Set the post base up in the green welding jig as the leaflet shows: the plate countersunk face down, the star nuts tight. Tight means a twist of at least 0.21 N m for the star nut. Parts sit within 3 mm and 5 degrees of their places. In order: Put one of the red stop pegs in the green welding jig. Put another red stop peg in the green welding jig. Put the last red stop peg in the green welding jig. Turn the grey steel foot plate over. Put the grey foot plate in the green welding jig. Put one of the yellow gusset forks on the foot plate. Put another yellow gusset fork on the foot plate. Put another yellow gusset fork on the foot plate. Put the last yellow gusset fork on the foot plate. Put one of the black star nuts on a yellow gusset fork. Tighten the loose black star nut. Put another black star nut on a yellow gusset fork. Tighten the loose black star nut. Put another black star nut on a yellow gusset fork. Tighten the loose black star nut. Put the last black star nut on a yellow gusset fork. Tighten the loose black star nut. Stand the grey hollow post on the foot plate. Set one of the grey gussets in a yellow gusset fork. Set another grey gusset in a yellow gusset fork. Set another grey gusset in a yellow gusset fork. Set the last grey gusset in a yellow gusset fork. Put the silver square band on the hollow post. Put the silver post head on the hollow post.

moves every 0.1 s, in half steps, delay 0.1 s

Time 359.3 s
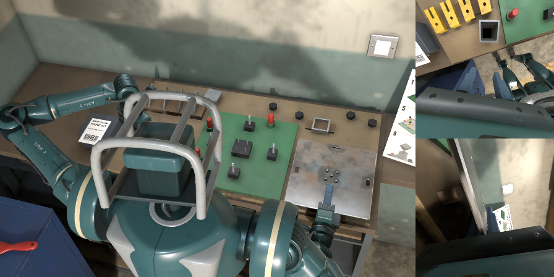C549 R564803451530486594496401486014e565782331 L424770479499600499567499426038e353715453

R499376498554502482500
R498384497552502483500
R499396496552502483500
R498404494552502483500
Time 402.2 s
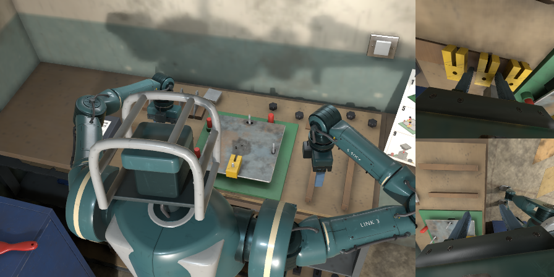C549 R550771439500600499495499400064e594728379 L433813518492596475596501471048e394735477

hold
L500500500
L500498500500500500460
L500498500500500500460
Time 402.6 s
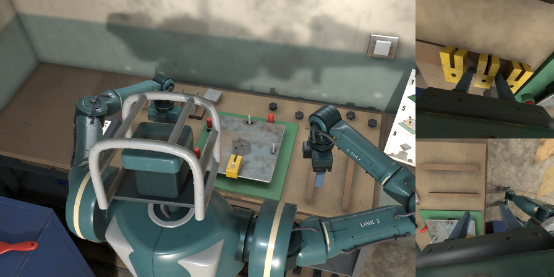C549 R550771439500600499495499400064e594728379 L434815518492596475596501471048e394736477

L500500500500500500460
L500500500500500500462
hold
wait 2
L500484500
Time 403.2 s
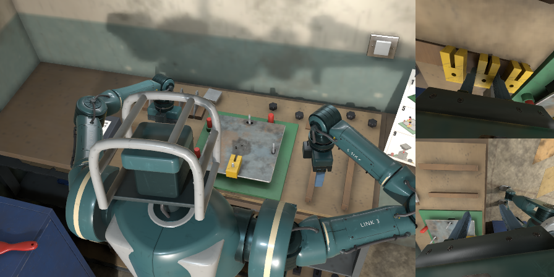C549 R550771439500600499495499400064e594728379 L433815518492596475596500471036e394736477

L501462502500502500500
L512434509502514496500
L526416518504530495500
L543426527504550492500
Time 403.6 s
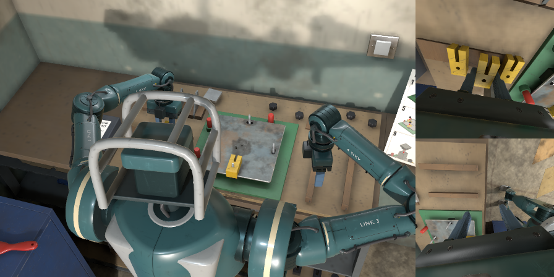C549 R550771439500600499495499400064e594728379 L435805519492597476593499464036e393732477

L555454533504566489500
L559478535506574488500
L558490534508576487500
L558494534508578487500
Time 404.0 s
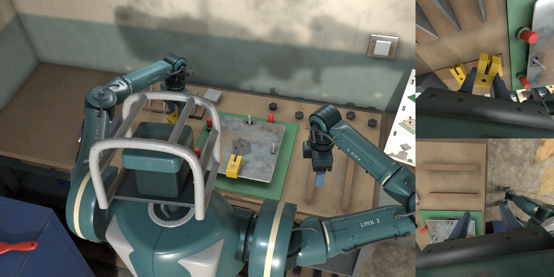C549 R550771439500600499495499400064e594728379 L446797526490598484565495424036e403729478

L558496534506576488500
L560496533506576488500
L563496530507578490500
L564494524508578491500
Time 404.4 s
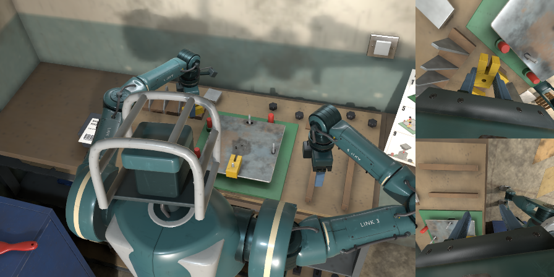C549 R550771439500600499495499400064e594728379 L459797533493600494513495401036e415731478

L565492516508578494500
L565494506508576497500
L566494500509576498500
L565494493510578500500
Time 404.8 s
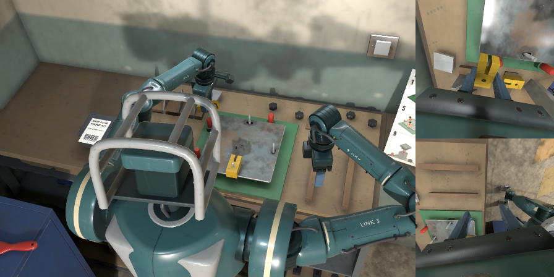C549 R550771439500600499495499400064e594728379 L473796536496600502457501410036e428733476

L565492486512576503500
L564492482512576506500
L563492477512576506500
L560494477512576506500
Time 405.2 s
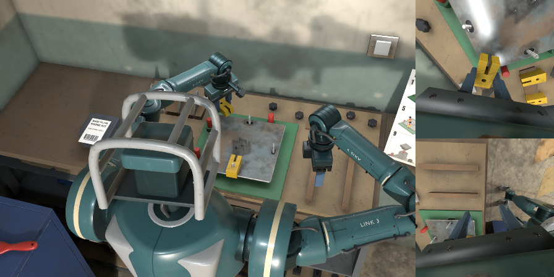C549 R550771439500600499495499400064e594728379 L487795533498599513415505448036e434732474

L560492477512576506500
L563492477512574506500
L565492476511570504500
L554494479508558504500
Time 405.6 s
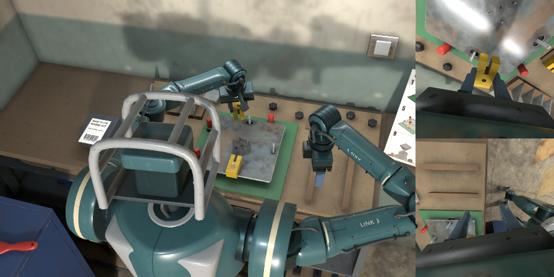C549 R550771439500600499495499400064e594728379 L500794528504598521400503502036e438731473

L541494484508542504500
L521496491506524501500
hold
L498496501500500500500
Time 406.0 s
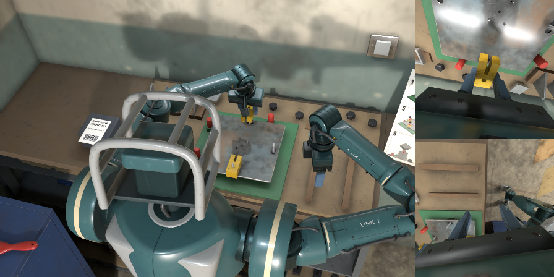C549 R550771439500600499495499400064e594728379 L508794526508597524404501529036e441731471

hold
hold
hold
L500500497
L500506497
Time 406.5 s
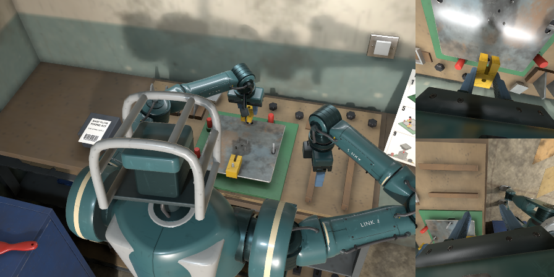C549 R550771439500600499495499400064e594728379 L508794526508597524404501528036e441731471

L500510497
L499508498
L499508498
L500508500
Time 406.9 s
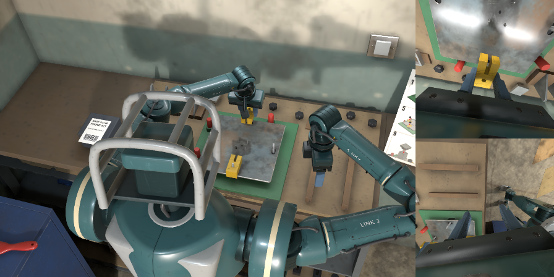C549 R550771439500600499495499400064e594728379 L508796525508597524404501528036e441733471

L500508500
L500508500
L499508498
L502508499
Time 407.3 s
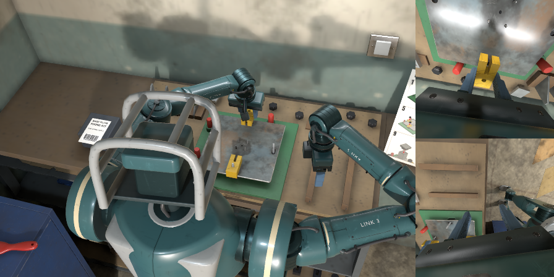C549 R550771439500600499495499400064e594728379 L508799526508597524404501528036e441734471

L500508500
L499508498
L499508498
L500508500
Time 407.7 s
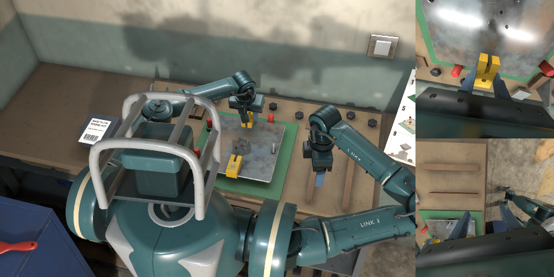C549 R550771439500600499495499400064e594728379 L508801525508597524404501528036e442735471

L500508500
L500508500
L500508500
L502508499
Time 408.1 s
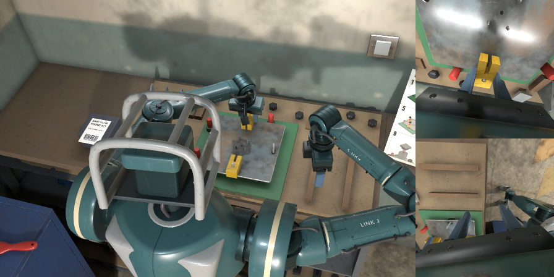C549 R550771439500600499495499400064e594728379 L508804526508597524404501528036e442737471

L500508497
L500508497
L500508500
L500508500
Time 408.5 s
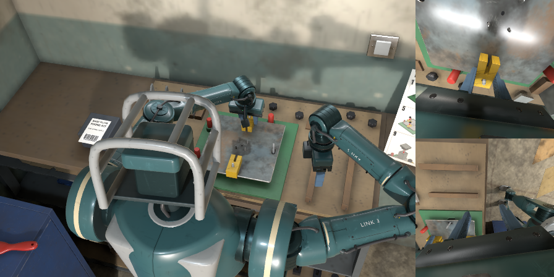C549 R550771439500600499495499400064e594728379 L508806525508597524404501528036e443738470

L500508500
L500514500
hold
L500498500
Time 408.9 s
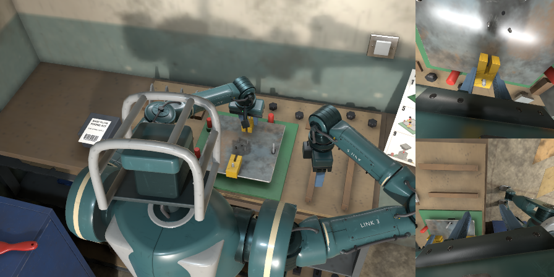C549 R550771438500600500495500400064e594728379 L508807525508597524404501528036e444739470

hold
hold
hold
hold
